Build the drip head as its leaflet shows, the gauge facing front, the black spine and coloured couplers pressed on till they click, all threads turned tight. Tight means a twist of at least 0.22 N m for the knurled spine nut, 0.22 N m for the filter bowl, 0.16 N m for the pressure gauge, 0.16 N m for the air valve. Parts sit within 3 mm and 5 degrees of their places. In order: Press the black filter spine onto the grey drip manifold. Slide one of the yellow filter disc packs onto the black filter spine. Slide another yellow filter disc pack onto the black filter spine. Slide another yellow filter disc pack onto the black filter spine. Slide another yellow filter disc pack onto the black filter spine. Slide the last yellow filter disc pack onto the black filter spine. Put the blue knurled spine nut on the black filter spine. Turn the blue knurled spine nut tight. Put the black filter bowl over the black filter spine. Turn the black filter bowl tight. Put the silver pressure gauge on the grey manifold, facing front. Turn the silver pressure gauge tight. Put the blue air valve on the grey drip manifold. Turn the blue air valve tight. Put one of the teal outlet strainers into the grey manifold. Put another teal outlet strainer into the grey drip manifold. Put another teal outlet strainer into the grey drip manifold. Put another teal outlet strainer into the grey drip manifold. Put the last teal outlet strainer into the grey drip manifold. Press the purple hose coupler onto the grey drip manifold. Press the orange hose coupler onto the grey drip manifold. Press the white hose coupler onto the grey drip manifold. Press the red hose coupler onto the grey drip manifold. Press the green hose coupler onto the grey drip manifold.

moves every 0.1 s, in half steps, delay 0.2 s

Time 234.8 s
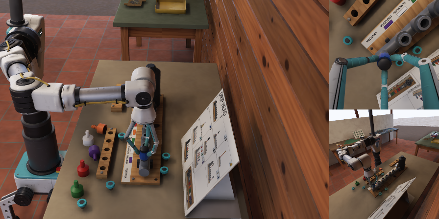C535 R479729509500600500597500525030t500479699i519511699m482511698e390662498

hold
Rt500513496i483492494m515489494
R498496501500498500500t500504499i494497499m505496499
R498496501500494500500t500499500i501500500m499500500
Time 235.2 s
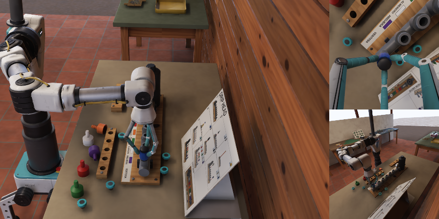C535 R479729509500600500597500524031t500479699i519511699m482512698e390662498

R498496501500484500500t500499500m499500500
R499496503500470500500t500498500i501501500m499501500
R499496503498446501500t500498500i502501500m498501500
R499496503498422501500t500497500i503501500m497502500e503496503
R497498503500398500500t500498500m498501500
